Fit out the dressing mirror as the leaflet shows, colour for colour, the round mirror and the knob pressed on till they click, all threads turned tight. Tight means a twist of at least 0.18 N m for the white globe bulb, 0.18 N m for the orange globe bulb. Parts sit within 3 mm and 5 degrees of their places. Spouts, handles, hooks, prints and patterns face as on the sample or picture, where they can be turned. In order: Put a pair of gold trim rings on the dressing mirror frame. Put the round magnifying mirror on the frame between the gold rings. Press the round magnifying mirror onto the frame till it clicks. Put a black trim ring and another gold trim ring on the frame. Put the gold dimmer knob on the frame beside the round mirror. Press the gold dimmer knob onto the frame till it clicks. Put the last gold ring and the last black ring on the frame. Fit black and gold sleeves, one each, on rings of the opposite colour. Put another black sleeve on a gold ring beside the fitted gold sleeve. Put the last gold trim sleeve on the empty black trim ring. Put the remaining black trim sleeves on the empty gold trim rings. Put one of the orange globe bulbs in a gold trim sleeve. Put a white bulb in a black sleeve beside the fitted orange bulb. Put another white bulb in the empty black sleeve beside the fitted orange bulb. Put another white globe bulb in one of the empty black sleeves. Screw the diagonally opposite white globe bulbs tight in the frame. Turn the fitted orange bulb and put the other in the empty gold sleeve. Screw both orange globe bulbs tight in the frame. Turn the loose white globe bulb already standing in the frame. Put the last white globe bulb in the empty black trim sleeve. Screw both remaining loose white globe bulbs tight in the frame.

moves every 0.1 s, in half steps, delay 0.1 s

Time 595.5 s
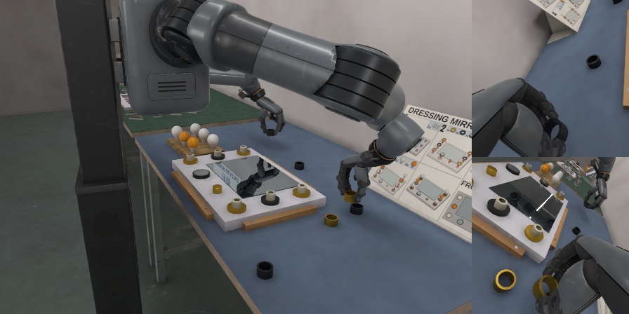C522 R573609462499600503458497591027t516522624i525566625m506565624r486543556e542524373 L535609591502600499406502535027t517478624i525434625m506436625r487458557e425545579

R401482530501484502500 L428480431499516498500
R398482529501484502500 L431482432498514501500
R399482531500486500500 L436486437499514502500
R402486530500486500500e503500503 L449496452500512500500
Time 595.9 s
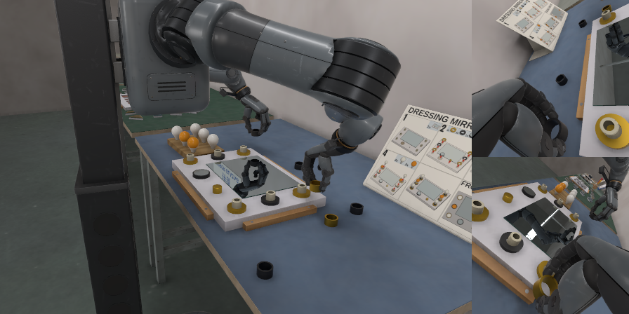C522 R551605469499600502447497585027t516522624i525566625m506565624r486543556e542524371 L519604576503600499411503545027t517478624i525434625m506436625r487458557e410539575

R410488528501486502500e507502510 L463504467500508500500
R429498522501488502500 L483504484498504501500
R451506516500492500500
R475506507500496500500
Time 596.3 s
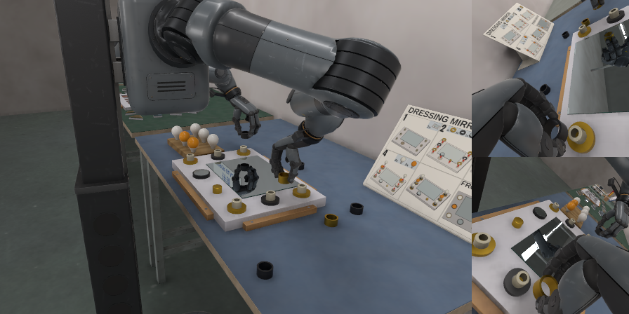C522 R533604474499600502440498580027t516522623i525566625m506565624r486543556e543525373 L512605570503600499413503550027t517478624i525434625m506436625r487458557e405538573

hold
hold
hold
hold
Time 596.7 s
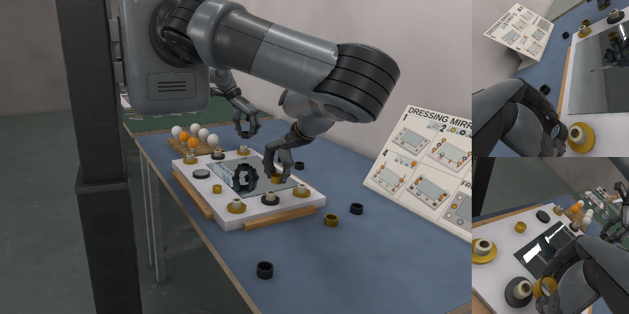C522 R531605475498600502439497579027t516522623i525566625m506565624r486543556e543526374 L512605570503600498413503550027t517478624i525434625m506436625r487458557e406538573

hold
R490510495 L496510493
R480518489 L491522484501500502500
R478522488 L491526482
